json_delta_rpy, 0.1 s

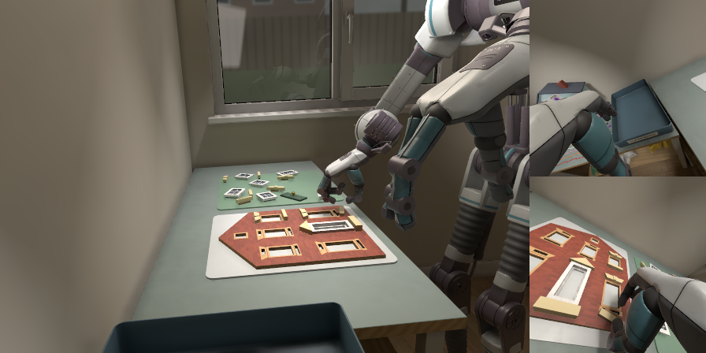R 462 -136 43, 1 0 -100, 88 -48 1, 15, tips 24 33 133, 26 81 136, 8 55 93. L 672 483 282, 0 0 -100, -100 0 0, 119, tips 21 13 152, 30 -130 154, 6 -130 154. Base. Camera 977 780 418, -28 -92 -26, -95 30 -5

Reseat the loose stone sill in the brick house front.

{"right": {"thumb": {"thumb_x": -0.1, "thumb_y": 1.5, "thumb_z": 0.0}}}
